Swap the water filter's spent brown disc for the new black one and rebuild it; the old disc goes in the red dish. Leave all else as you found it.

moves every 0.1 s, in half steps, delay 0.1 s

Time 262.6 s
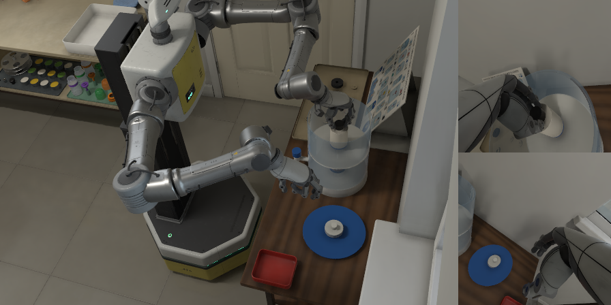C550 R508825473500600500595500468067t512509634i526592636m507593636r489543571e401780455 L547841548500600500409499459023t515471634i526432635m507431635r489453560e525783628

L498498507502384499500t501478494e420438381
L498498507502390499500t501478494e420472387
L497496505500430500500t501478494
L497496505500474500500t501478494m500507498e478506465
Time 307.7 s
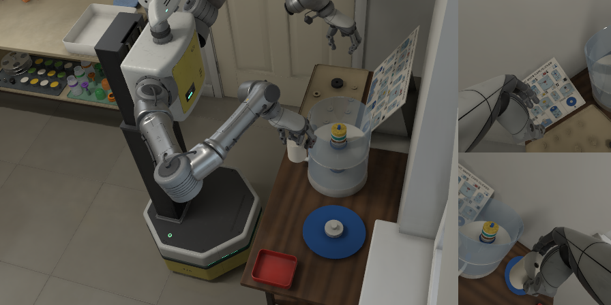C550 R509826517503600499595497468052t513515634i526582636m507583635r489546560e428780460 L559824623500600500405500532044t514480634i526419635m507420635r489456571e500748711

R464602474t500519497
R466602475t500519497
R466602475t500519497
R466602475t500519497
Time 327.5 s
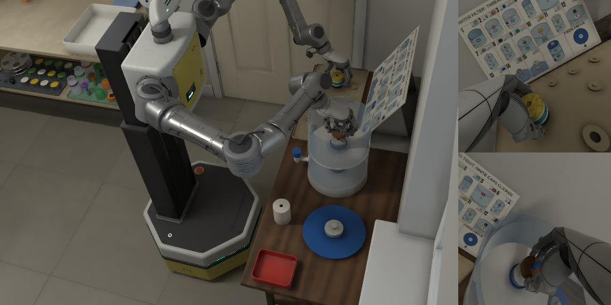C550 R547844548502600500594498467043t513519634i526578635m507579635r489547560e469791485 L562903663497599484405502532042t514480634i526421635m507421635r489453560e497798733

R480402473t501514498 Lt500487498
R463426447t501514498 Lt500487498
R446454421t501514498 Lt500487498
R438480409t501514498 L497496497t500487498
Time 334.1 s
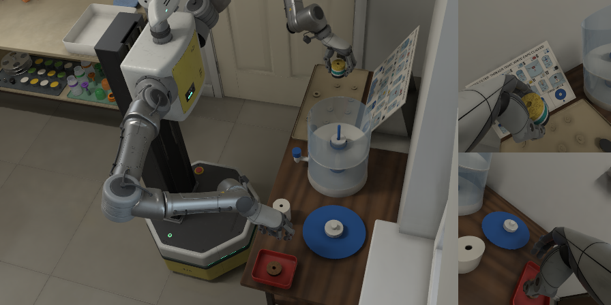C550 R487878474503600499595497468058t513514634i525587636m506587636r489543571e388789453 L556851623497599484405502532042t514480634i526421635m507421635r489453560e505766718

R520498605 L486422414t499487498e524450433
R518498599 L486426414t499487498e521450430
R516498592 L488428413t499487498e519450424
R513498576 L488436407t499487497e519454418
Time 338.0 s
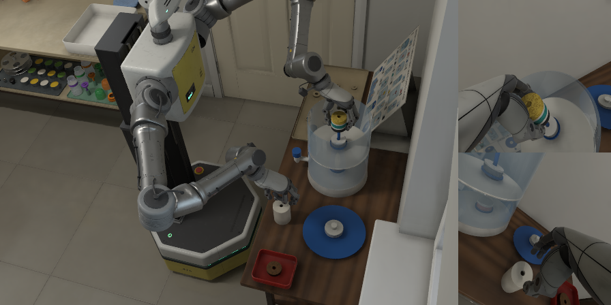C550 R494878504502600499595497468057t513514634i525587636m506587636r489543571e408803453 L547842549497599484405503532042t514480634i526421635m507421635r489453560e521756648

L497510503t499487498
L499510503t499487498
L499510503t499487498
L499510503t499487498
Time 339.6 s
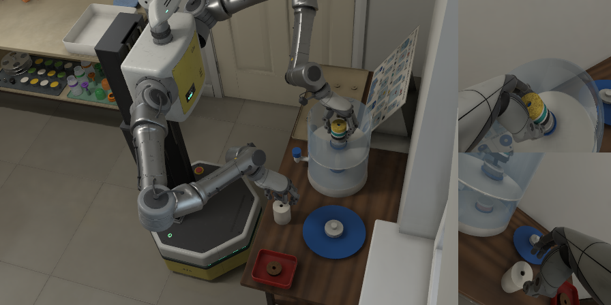C550 R494878504502600499595497468057t513514634i525587636m506587636r489543571e408803453 L547852549497599484405502532042t514479634i526421635m507421635r489453560e524763647

L499510503t499487498e501506491
L499510503t499487498
L499508503t499487498
L499508503t499487498
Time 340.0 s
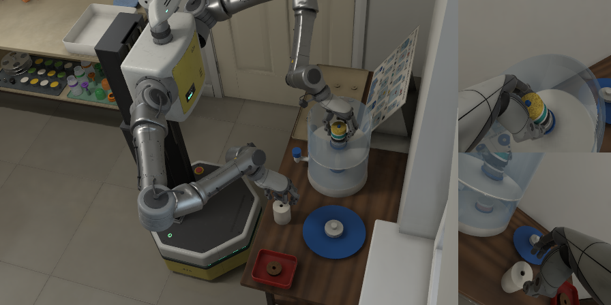C550 R494878504502600499595497468057t513514634i525587636m506587636r489543571e408803453 L547854549497599484405502532042t514479634i526421635m507421635r489453560e525764646

L499508503t499487498
L499506503t499487498
Lt499487498
Lt499487497
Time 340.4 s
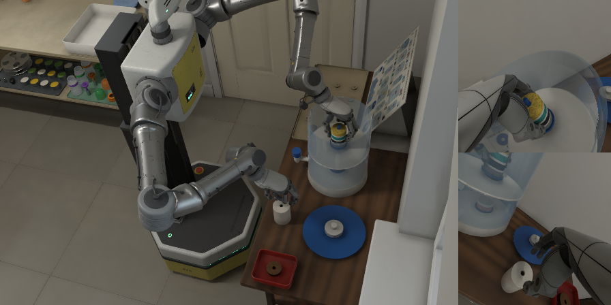C550 R494878504502600499595497468057t513514634i525587636m506587636r489543571e408803453 L547856549497599484405502532042t514479634i526421635m507421635r489453560e525766646

Lt499487497
Lt499487498m500507498
Lt499487498
Lt499487498
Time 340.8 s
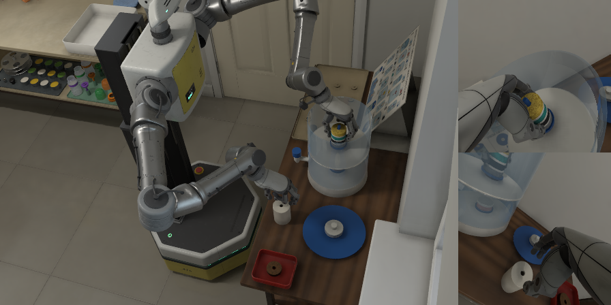C550 R494878504502600499595497468057t513514634i525587636m506587636r489543571e408803453 L547856549497599484405502532042t514479634i526421635m507421635r489453560e525766646

Lt499487498
Lt499487498
L497496503t499487498
Lt499487498
Lt499487498
Lt499487498
Lt499487498
R499510503t500497500i500504500m501503500 L497498503t500493499i499503500m500503499
R499530504m501504500 Lt500501500i500501500m500501500
R497548505 Li500499500m500499500
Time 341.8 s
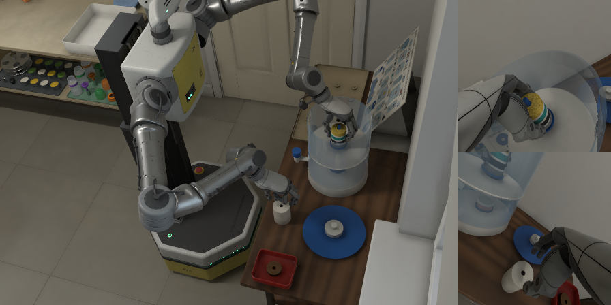C550 R494881505502600499595498468062t512512634i525590636m507590636r489543571e409805453 L547856549497599484405503532044t514480634i526420636m507420635r489453560e525766646

R497556505500500500500t500498500 Lt500501500
R497552505i500501500 L499488503t500501500i500499500m500499500
R499540504 L499470503t500501500i500499500m500499500
R499524503 L499448503t499505500i500495500m500495500
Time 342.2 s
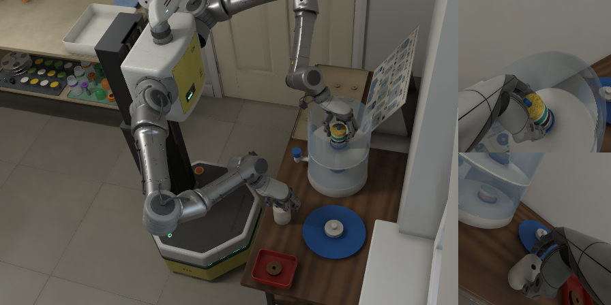C550 R494891505502600499595498468065t512510634i526591636m507591636r489543571e410812454 L547854549497599484405503532047t513482634i526419635m508419636r489453560e525765646

L499426503m500494500r500502505e480448504
L498408507t500503500r500501505e473434509
L494396513m499498500r500501506e470430518
L487404532502500499500r500501505e472436535
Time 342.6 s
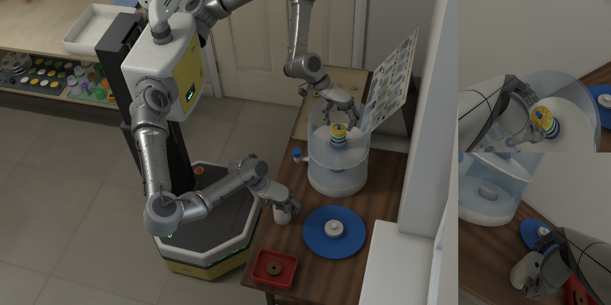C550 R494893505502600499595498468065t512510634i526592636m507591636r489543571e410813454 L546839549497599484405503532056t513485634i526414635m508413636r489454565e522756648

L478424560r500502505e474446555
L472452585504500501500r500502504
L468478601506500500500
L466496606506500500500
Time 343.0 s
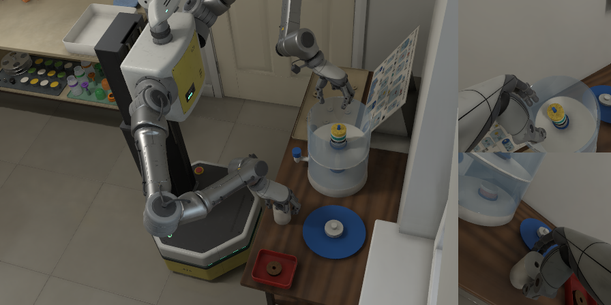C550 R494893505502600499595498468065t512510634i526592636m507591636r489543571e410813454 L542825562498599485405503532056t513485634i526414635m507413636r489457571e516744660

L466504606506500500500e482492586
L467516602506500500500e484500579
L467536597506500500500e490514571
L471560584507500502500e506534555
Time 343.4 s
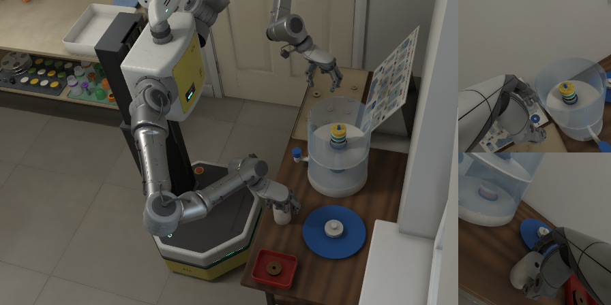C550 R493893505502600499595498468065t512510634i526592636m507591636r489543571e410813454 L535827583499599489405503532056t513485634i526414635m507413636r489457571e513742678

L478582566507500502500e520550534
L485596549506500500500e530560513
L487604536506500500500
L488604527506500500500
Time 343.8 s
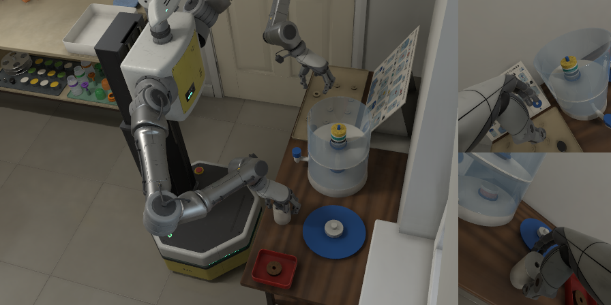C550 R494893505502600499595498468065t512510634i526592636m507591636r489543571e410813454 L532844595499600493406502533056t513485634i526414635m507413636r489457571e515751687

L489606525506500500500
L491606522506500498500e535580480
L492608520506500498500e532580477
L494604515e527582480
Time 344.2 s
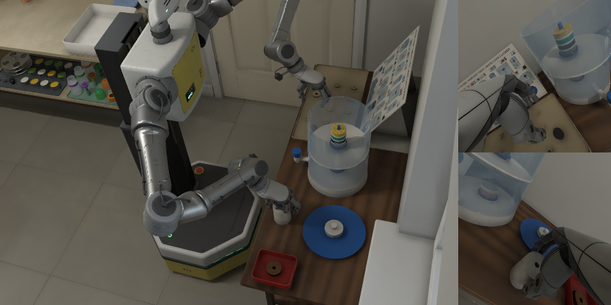C550 R494893505502600499595498468065t512510634i526592636m507591636r489543571e410813454 L530869600500600498405500533056t513485634i526414635m507413636r489457571e525771683

L495596510502500499500e523580480
R499498503 L496582508
L497562503502500499500
L499538503
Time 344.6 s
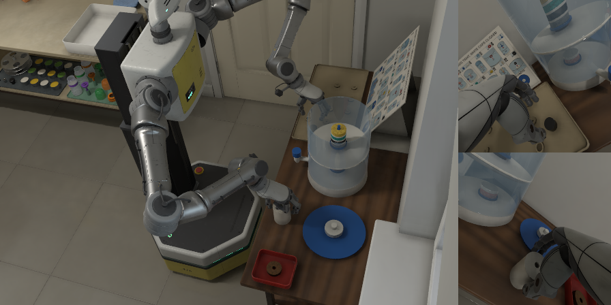C550 R494893505502600499595498468065t512510634i526592636m507591636r489543571e410813454 L530885602500600500405500533056t513485634i526414635m507413636r489457571e528783680

L499516503
hold
hold
hold
R498498501t501504500i500497500m500496500 L498498501
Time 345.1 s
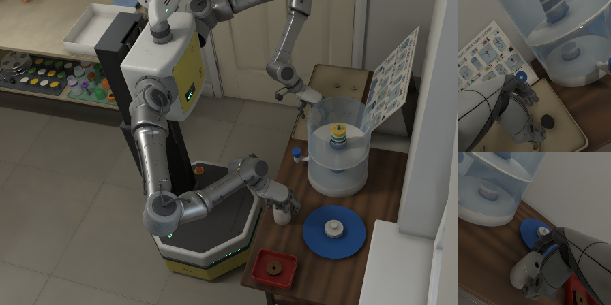C550 R494893505502600499595498468065t512510634i526592636m507591636r489543571e410813454 L529889602500600500405500533056t513485634i526414635m507413636r489457571e529788679

Rt501505500i500496500m500495500
R498498501t501505500i500496499m500494499
R498498501t501504500i500495499m500494499
Rt500499500i500495500m500494500
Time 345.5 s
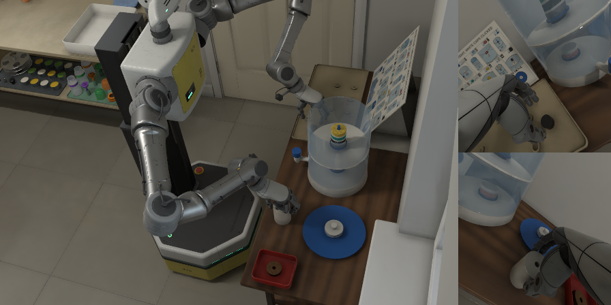C550 R493893505502600499595498468056t513514634i525587635m507586635r489543571e410813454 L529889602500600500405500533056t513485634i526414635m507413636r489457571e529788679

Rt500499500i500495501m499500500
Ri500496501m500501500
Ri500499500
Rt500508500i500497499m500495499r500500499
Rt501514499i499494499m500491499r500500497
